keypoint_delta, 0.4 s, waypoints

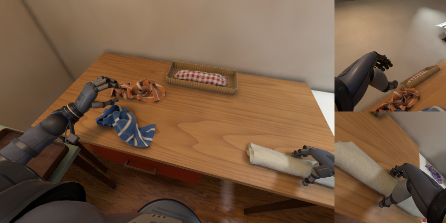R 492 542 165, 1 100 0, 25 -1 97, 92, tips 15 -7 124, 21 100 126, 4 100 125, -13 100 122, -28 100 105. L -193 387 390, 71 41 57, -27 91 -32, 45, tips 15 -17 124, 21 -76 125, 4 -77 125, -12 -77 122, -28 -79 109. Base. Head 15 52. Camera 1408, 0 79 62, 100 0 0

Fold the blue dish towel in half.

R500500500501500504499501495t500500500i500500500m500500500r500500500l501500501 L425527433471536473496559475t500500500i500501500r500500500l500500499 B500500500
